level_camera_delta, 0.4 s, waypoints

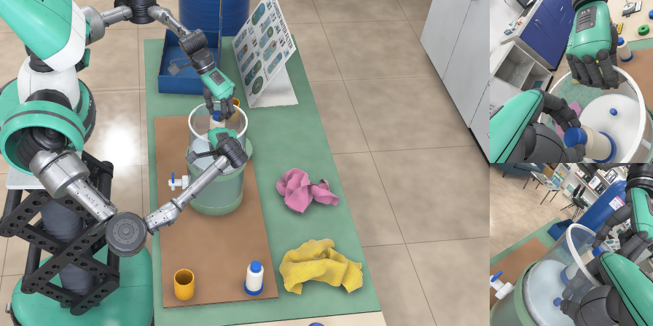R -17 1256 1222, -4 96 27, -24 -28 93, 0, tips 16 40 123, 20 54 124, 5 49 124, -12 50 121, -27 62 109. L -17 1210 1342, 0 100 1, -79 -1 61, 21, tips 16 -29 124, 24 -64 125, 6 -66 124, -10 -43 56, -22 -42 51. Base. Camera 1536, 4 72 69, 100 -5 0

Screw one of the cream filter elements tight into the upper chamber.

R500499500501500500500t495534481i500480489m500492495r502493497l500500500 L501502500500603500485t501469487i497514495m499516493r500500500l501501501 B500500500
